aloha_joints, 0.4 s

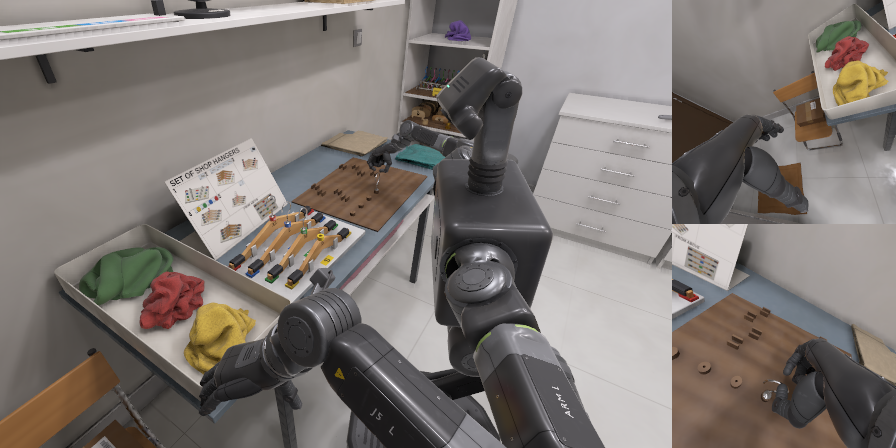R joints 136 113 -122 60 103 -60 -28, 261 -758 105, 9 21 -97, 92 -40 0, 6, tips 18 32 106, 18 62 108, 6 43 74, -10 40 66, -21 39 60. L joints 66 101 -42 131 86 -71 36, 354 381 295, 0 0 -100, -100 0 0, 96, tips 15 12 123, 21 -106 124, 4 -106 125, -13 -107 122, -28 -104 102. Torso joints 251. Base. Camera 186 653 806, 15 -81 -57, -98 -18 0
[1.145, 1.762, -0.732, 2.290, 1.507, -1.231, 0.625, 1.00, 0.015, 0.012, 0.123, 0.021, -0.106, 0.124, 0.004, -0.106, 0.125, -0.013, -0.107, 0.122, -0.028, -0.104, 0.102, 2.369, 1.966, -2.137, 1.045, 1.789, -1.052, -0.497, 0.06, 0.018, 0.032, 0.106, 0.018, 0.062, 0.108, 0.006, 0.043, 0.074, -0.010, 0.040, 0.066, -0.021, 0.039, 0.060, 0.251, 0.000, 0.000, 0.000]

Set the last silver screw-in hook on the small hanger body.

[1.146, 1.762, -0.732, 2.290, 1.508, -1.231, 0.626, 1.00, 0.015, 0.012, 0.123, 0.021, -0.106, 0.124, 0.004, -0.106, 0.125, -0.013, -0.107, 0.122, -0.028, -0.104, 0.102, 2.385, 1.971, -2.176, 1.035, 1.804, -1.030, -0.515, 0.00, 0.018, 0.036, 0.106, 0.019, 0.054, 0.108, 0.006, 0.044, 0.073, -0.010, 0.041, 0.065, -0.021, 0.039, 0.059, 0.251, 0.000, 0.000, 0.000]
